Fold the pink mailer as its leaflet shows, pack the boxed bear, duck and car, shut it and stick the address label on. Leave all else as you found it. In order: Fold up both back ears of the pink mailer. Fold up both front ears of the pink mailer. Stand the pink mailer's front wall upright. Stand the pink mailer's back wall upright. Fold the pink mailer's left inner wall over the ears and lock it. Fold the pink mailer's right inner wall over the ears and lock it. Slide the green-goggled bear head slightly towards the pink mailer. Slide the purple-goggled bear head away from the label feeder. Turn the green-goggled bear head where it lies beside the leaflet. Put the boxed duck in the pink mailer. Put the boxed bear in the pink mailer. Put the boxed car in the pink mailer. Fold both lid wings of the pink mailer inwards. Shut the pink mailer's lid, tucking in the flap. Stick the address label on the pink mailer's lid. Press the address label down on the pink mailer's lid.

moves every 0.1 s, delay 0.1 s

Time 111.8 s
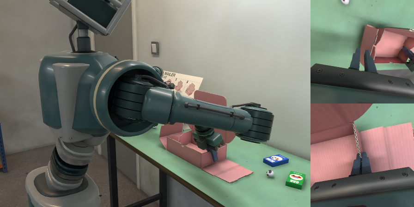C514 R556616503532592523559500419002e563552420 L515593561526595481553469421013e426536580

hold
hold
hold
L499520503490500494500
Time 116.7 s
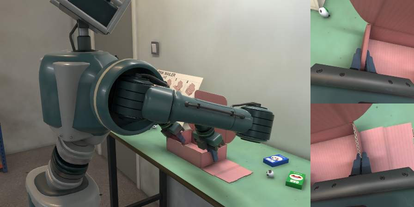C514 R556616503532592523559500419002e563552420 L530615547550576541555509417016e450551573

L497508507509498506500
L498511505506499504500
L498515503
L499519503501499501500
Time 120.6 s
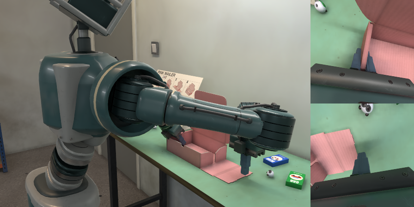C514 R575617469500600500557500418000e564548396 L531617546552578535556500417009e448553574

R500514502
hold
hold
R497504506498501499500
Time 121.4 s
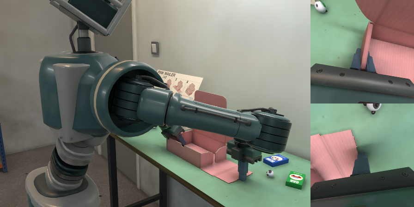C514 R574619472500600500557500418000e564548397 L531617546552578535556500417009e447552574

R492485511516499510500
R490486515517499511500
R488489519517499511500
R487492520514500509500 L500510499
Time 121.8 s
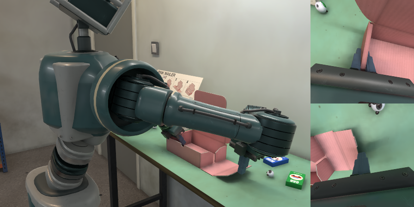C514 R572613474487597520555524420000e562549390 L531617547552578536556500417009e447552574

R486496520511500507512
R489500519513501505500
R489499521518502506524
R485496528523503508500
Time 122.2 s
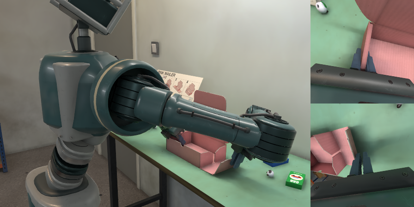C514 R567611482478590538551543426015e561552388 L531617547552578535556500417009e447552574

R482491533523504508538e495511495
R486491525507503499500
R494493512490502490500
R498497505488501491500
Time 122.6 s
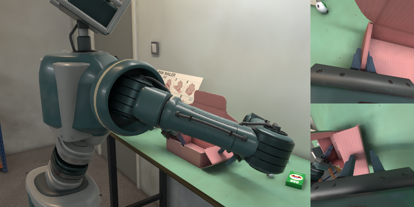C514 R561607492476580554547559434048e561552389 L531617547552578536556501417009e447552574

R501500501494501496500
R502502500498500499500
hold
hold
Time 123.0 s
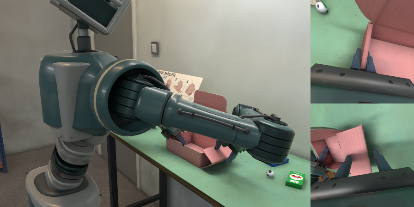C514 R561607492482586548550550429058e562551391 L531617547552578536556501417009e447552574

R498504505510502502494
R496505510520505503500
R497500512521507502500
R498493513516509498500
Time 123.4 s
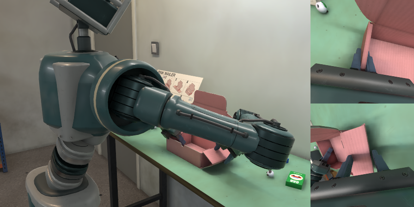C514 R559608495482575563545563437052e559555385 L531617547552578536556501417009e447552574

R497492516508510492500
R495495518501510486497
R494499519495509482500
R496504518492509480495
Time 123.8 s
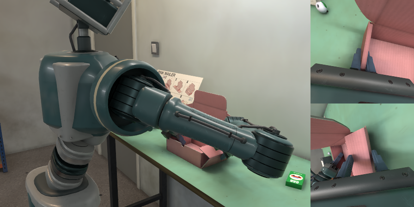C514 R557605501501570571545563437049e559557388 L531617547552578536556501417009e448552574

R499507518489508480500
R501509516487506480497
R502510510487505481500
R502512504487504482497
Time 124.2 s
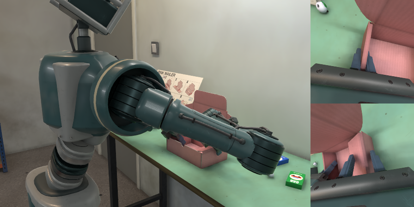C514 R556607507529575559554538425042e560563403 L531617547552578536557501418009e448552574

R501514502486502484500
R500516501484500486503e500501531
R501515500484500488500
R503511498484500490500
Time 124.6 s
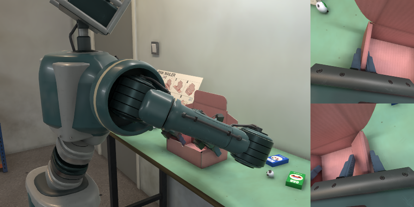C514 R556611508549576544558510419042e559564416 L531617547552578536557500418009e448552573

R503509497485500491500
R503507497486501492500
R503506497491501495500
R504503497497500498466
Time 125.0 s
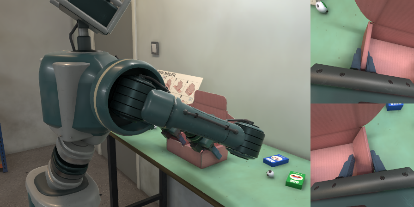C514 R557614506559576529557486419042e558564424 L531617547552578536557500418009e448552574

R504502496501500501500
R503500497503500502500
R502499498504500503500
R501500500505500504500
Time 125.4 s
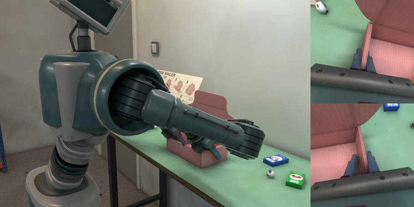C514 R559614504558576530557489419017e559564419 L531617547552578536556501417009e448552574

R500501502506500504500
R500502501504501503497e501499494
R500502501502501501500
hold
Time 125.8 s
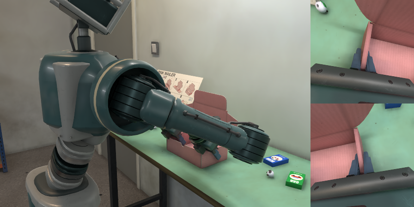C514 R559614504553577537558499419008e560563415 L531617547552578536556500417009e447552574

hold
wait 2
R503502498495500497500
R505503495491500494508
R506505493488501492500
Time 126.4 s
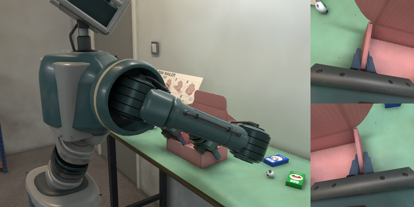C514 R559614504554576536559496419009e560563417 L531617547552578536556500417009e448552574

R506506494488502492512
R505507495491501494500
R503510497494501496500
R502514498497501498500
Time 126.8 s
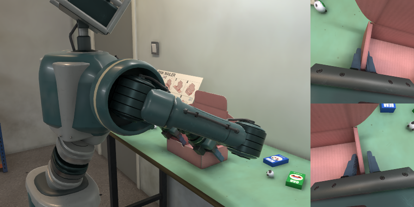C514 R560615502561575526557481420026e559563421 L531617546552578535556500417009e448552573

R502518498499501500500
R501520499
R501521500501501500500
hold
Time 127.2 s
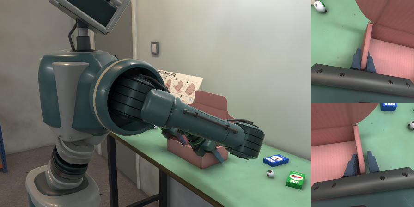C514 R560617502560576525557481420026e559564421 L531617546552578535556500417009e448552573

R502520500
hold
hold
R498498502506502506500e503497492 L499507501501500499517
R493476503510503513504 L499502501501500499521
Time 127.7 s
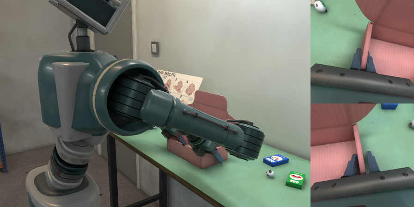C514 R560617503559577526557483420026e559564420 L531617546552578535556500417009e448552573

R491455502507503515500 L497487500499500502500
R489448495500501514540e509474495 L495469499497500505500
R496456481497501510500 L493458496494500509500
R507470466498502504500 L490460496493500512504
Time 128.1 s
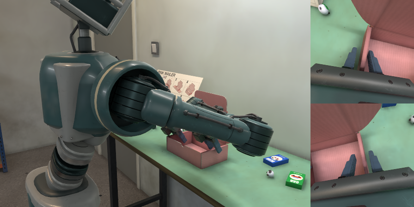C514 R556600501541587528557500418043e563555415 L530609546547582532556500417030e447546575

R524487458499503502500 L487470511494500512500e490476507
R538498459499504502500 L483482529496501512500e482479508
R551504470498504502500 L481499546496502514500e477486508
R558505482498504502500 L482512554495502517500
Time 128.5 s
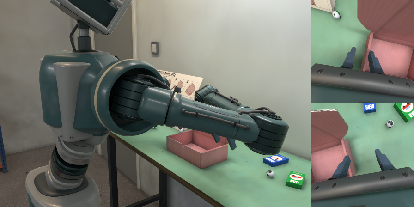C514 R568595485539589524553500415067e563550397 L523598553532591525555503417034e441537578

R562504493499504502500 L486518559495502519500
R561504500499504502500 L494519556496503520500
R551503513499504501500 L510516545496503518500
R541503524499503501500 L525512534497503515500
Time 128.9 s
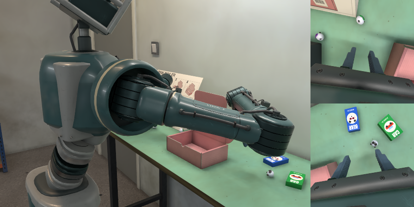C514 R593597484538590520548500412067e564549399 L519605576507598517550511414034e444538577

R531502531499502501500e504498539 L533509526498502512500
R524501531500502501500e503496540 L532507519498502510500
R515500526500502500500 L525505511499501507500
R506500514 L513502504
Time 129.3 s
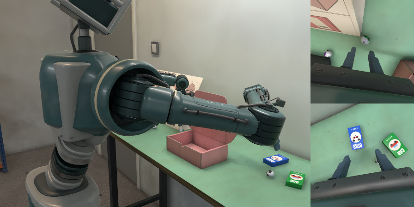C514 R605598496536591518545500410067e564549415 L531608586490599512545515412034e464541568

R501500505 L504500501501500501500
hold
L501500500
hold
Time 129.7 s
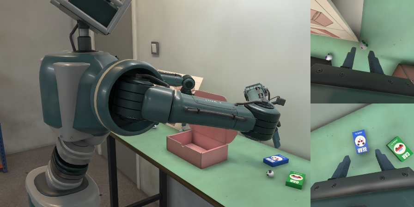C514 R606598499537591518544500410067e564549416 L532608587488599512545516412034e466541566

hold
hold
R500500499 L499500499
hold
R499500499
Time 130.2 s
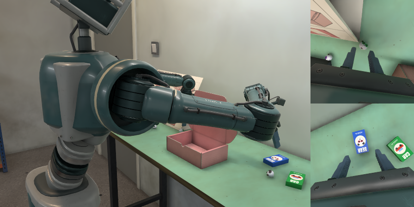C514 R606598498537591518544500410067e564549416 L532608587488599512545516412034e466541567

hold
R500500500
L500501499
L500506500
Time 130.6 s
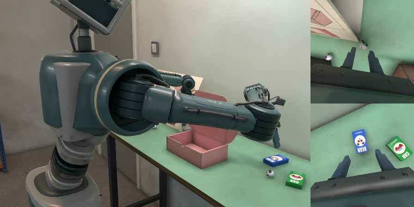C514 R606598498537591518544500410067e564549416 L532608587488599512545516412034e466541567

L499513500
R500500500 L499517501
L499517501
L499516501
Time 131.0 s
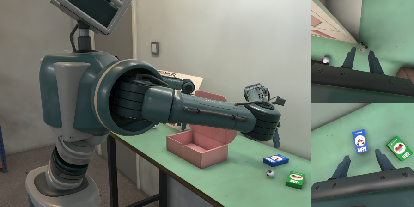C514 R606598498537591518544500410067e564549416 L532614587488599512545516412034e466544566

L499515502
L499510502
hold
L500501500
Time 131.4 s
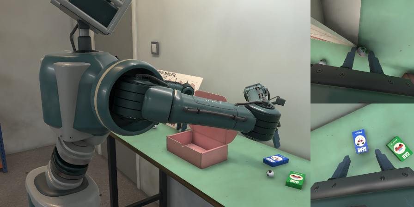C514 R606598498537591518544500410067e564549416 L532619587488599512545516412034e467546565

hold
L500500500500500500497
L500500500500500500496
L500500500500500500497
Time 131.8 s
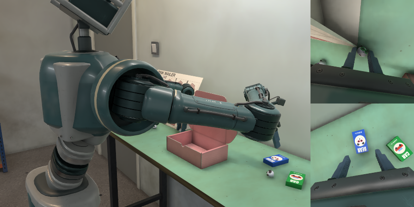C514 R606598498537591518544500410067e564549416 L532619587488599512545516412030e467546565

hold
L500500500500500500497
hold
L499502500500500500497
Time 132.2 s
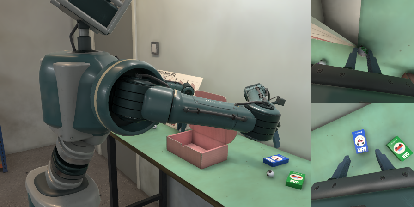C514 R606598498537591518544500410067e564549416 L532618587489599512545516412026e467546565

hold
hold
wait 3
L498496496501498498500e494493506
L497492492503495494500
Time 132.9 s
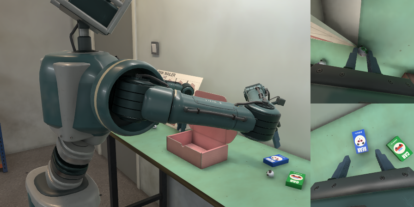C514 R606598498537591518544500410067e564549416 L532618587489599512545516412025e465545566

L498492493505491488500
L499497495506488483500
L499499496507486481500
L499500496507486480500
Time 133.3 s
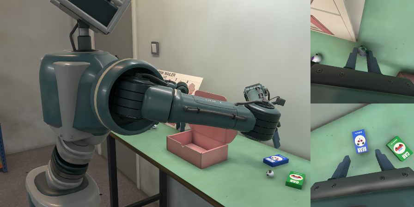C514 R606598498537591518544500410067e564548416 L531616584506598520560513421025e453543573

L499500496507486481500
L499500496507486481500
L499500496507486480500
L498501497507486480500
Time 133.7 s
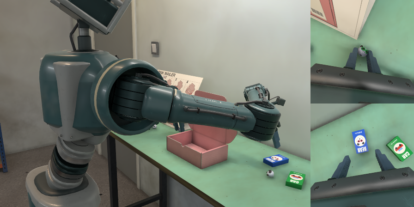C514 R606598498537591518544500410067e564548416 L531616583527590534577502436025e444545576

L498503495507487482500e488509502
L497506494506489485500
L498508496504493491500
L499507499
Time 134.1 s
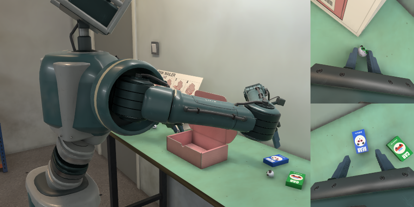C514 R606598498537591518544500410067e564549416 L530617580540578548585488449025e440550576

hold
L500502500
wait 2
L500502500499500500506
hold
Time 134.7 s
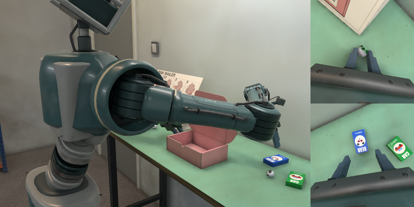C514 R606598498537591518544500410067e564549416 L530618580540577550586487450025e440550576

hold
hold
hold
hold
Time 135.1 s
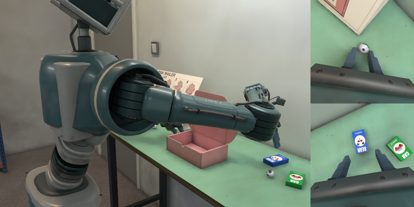C514 R606598498537591518544500410067e564549416 L530618580541577549586486450031e440550576

L496496498
L491485492
L485477495494501504500
L477480505484503512500
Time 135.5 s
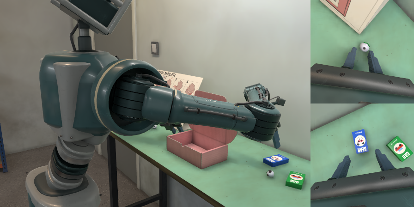C514 R606598498537591518544500410067e564549416 L528614578540578548586486450031e437548578

L473485516476505517503
L472488521473506519500
L473490524473507519500
L474493528472507519500
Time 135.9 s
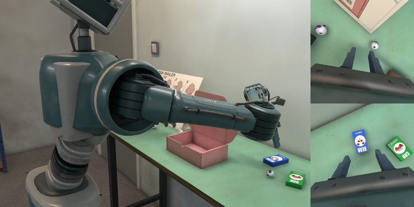C514 R606598498537591518544500410067e564549416 L516608585522596517585490448034e430540580

L475497530474506517500
L476500531478505515500
L477502531483504512500e527502494
L478505530488503508500e521502493
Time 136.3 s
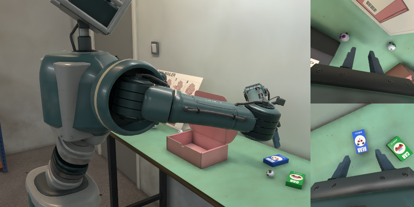C514 R606598498537591518544500410067e564549416 L505607597499598481583490445034e439541578

L481505527494502504500
L488505516498501502500
hold
hold
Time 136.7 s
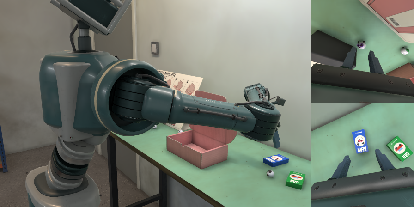C514 R606598498537591518544500410067e564549416 L499609606493596472582489444034e443542577

hold
hold
hold
L500499501
hold
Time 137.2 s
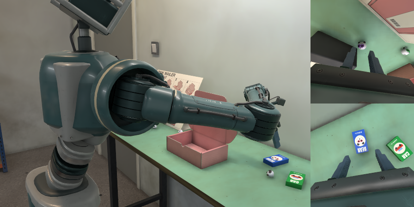C514 R606598498537591518544500410067e564549416 L499609606493596472582489444034e443542577

L500500501
hold
hold
L500506499498499498500
L499513497497497496500
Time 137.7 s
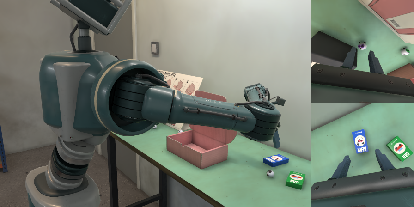C514 R606598498537591518544500410067e564549416 L499610606494596471582488444034e443543577

L499516497497497496500
L499516497497497496500
L500515496
L499514496
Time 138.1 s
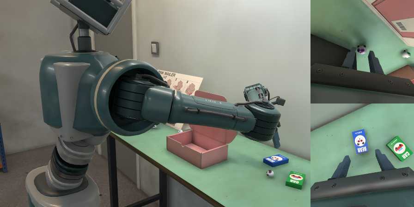C514 R606598498537591518544500410067e564549416 L498616605501595468584482448034e441547577

L500509497
hold
hold
L500499500500500500497
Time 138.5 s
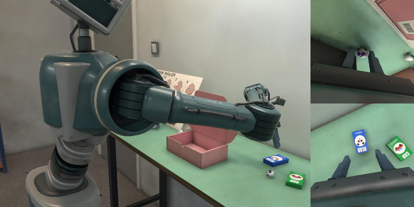C514 R606598498537591518544500410067e564549416 L498619604501595468584482448034e441548577

L500499500500500500496
L500500500500500500497
hold
L500500500500500500497
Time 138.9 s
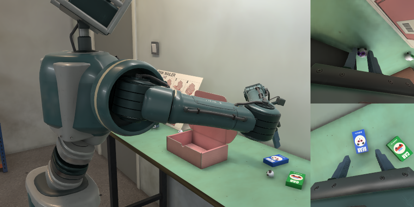C514 R606598498537591518544500410067e564549416 L498619604501595468584482448028e441548577

hold
L500500500500500500497
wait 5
L504495494505508500500
L507490488510517500500
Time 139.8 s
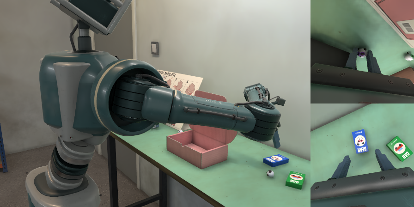C514 R606598498537591518544500410067e564549416 L498618604500595468583482447025e440547577

L507491486513522500500
L504496487514524501500e494488503
L504499488515526501500
L504499489515526500500
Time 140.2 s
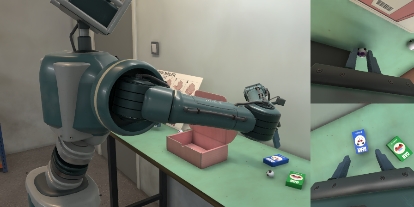C514 R606598498537591518544500410067e564548416 L501615598492599488562495421025e437542578

L505499489515526500500
L505499489515525500500
L505500488515525501500
L505502487515525501500
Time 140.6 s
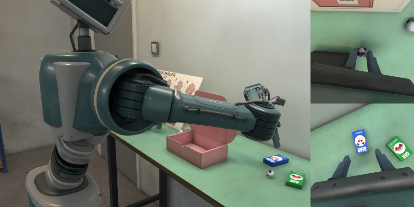C514 R606598498537591518544500410067e564548416 L503615593492599514528516405025e435541579

L505505484515526500500e501497500
L504508482514524500500e501499500
L502506488508515500500e501500500
hold
